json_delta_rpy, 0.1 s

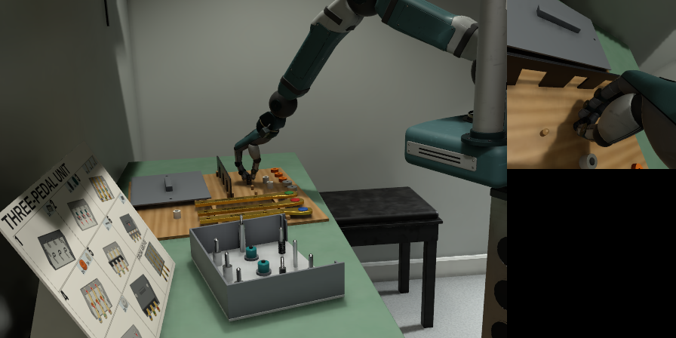R 626 317 818, 0 0 -100, 88 47 0, 7, tips 14 34 124, 25 56 126, 7 57 125. Base. Camera -758 1020 1261, 86 -44 -27, -47 -88 -4

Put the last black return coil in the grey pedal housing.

{"arm": {"position": {"x": -2.4, "y": 1.0, "z": 11.9}, "rotation": {"roll": 0.0, "pitch": 0.0, "yaw": 0.2}, "grip": 0.00}}
